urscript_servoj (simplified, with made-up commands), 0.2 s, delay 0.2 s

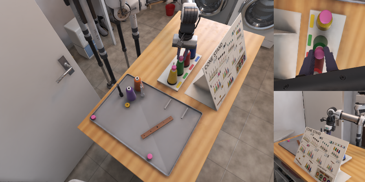R joints -75 88 74 120 83 95 7, 660 88 153, 11 -14 -98, -79 -62 0, 23. Torso joints 683. Base. Camera 1020 -397 820, -45 23 -86, 60 79 -11
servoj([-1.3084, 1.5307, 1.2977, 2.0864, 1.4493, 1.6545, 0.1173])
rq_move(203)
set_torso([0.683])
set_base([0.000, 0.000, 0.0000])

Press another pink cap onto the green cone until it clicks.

servoj([-1.3059, 1.5371, 1.2923, 2.0840, 1.4415, 1.6598, 0.1153])
rq_move(177)
set_base([0.000, 0.000, 0.0001])
